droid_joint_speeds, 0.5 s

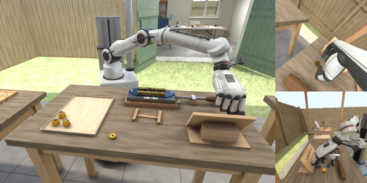R joints -39 58 39 -51 69 39, 773 462 877, 2 0 -100, 99 -14 2, 22, tips 23 37 155, 24 98 157, 8 62 105, -14 57 93, -30 56 85. Torso joints 402. Base. Camera 1246 -40 1294, -86 17 -47, 20 98 -1

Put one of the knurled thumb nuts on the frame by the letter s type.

[0.00, -0.02, 0.18, -0.02, -0.18, 0.16, 0.84, 0.000, 0.000, 0.000, 0.000, 0.000, 0.000, 0.000, 0.000, 0.000, 0.000, 0.000, 0.000, 0.000, 0.000, 0.000, 0.000, 0.000, 0.000, 0.000]
